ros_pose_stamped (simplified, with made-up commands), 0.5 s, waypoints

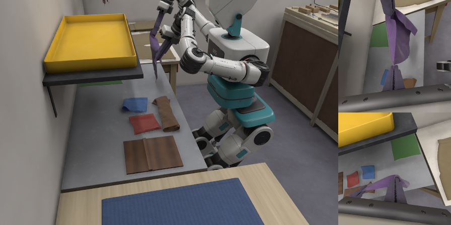R 404 -265 300, 40 3 -91, -36 -91 -20, 3. L 412 -102 227, 46 -29 -84, -89 -21 -41, 2. Base. Camera 657 1172 756, -19 -80 -56, -97 22 1
right_pose: {position: {x: 0.4036, y: -0.2652, z: 0.2999}, orientation: {x: -0.957, y: 0.203, z: -0.198, w: 0.060}}
right_gripper: {position: 0.0025}
left_pose: {position: {x: 0.4116, y: -0.1022, z: 0.2272}, orientation: {x: -0.725, y: 0.627, z: -0.282, w: 0.042}}
left_gripper: {position: 0.0020}
base: {forward: 0.0000, left: 0.0000, turn_left: 0.000}

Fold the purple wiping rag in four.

right_pose: {position: {x: 0.3916, y: -0.2716, z: 0.2817}, orientation: {x: -0.982, y: 0.067, z: -0.168, w: 0.053}}
right_gripper: {position: 0.0000}
left_pose: {position: {x: 0.3930, y: -0.0981, z: 0.2544}, orientation: {x: -0.695, y: 0.683, z: -0.203, w: 0.098}}
left_gripper: {position: 0.0014}
